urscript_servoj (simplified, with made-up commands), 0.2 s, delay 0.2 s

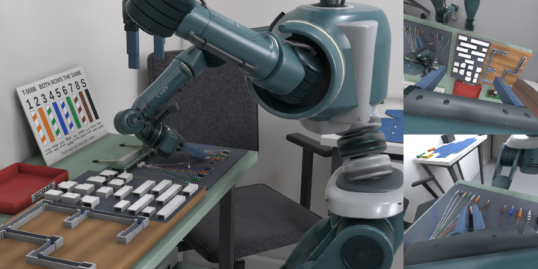R joints 84 0 -124 62 -57 115 -159, 355 -114 822, -69 -54 -48, -61 79 -1, 11. L joints 132 50 -98 113 -56 101 -116, 354 200 1126, 0 0 -100, 0 100 0, 110. Torso joints 349. Base. Camera -212 1418 1376, 33 -90 -29, -94 -35 1
right: servoj([1.4660, 0.0025, -2.1633, 1.0871, -0.9921, 2.0075, -2.7717])
right: rq_move(230)
left: servoj([2.2969, 0.8790, -1.7189, 1.9713, -0.9813, 1.7707, -2.0218])
left: rq_move(0)
set_torso([0.349])
set_base([0.000, 0.000, 0.0000])

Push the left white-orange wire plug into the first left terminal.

right: servoj([1.4619, 0.0026, -2.1646, 1.0848, -0.9955, 2.0047, -2.7729])
set_base([0.000, 0.000, -0.0001])
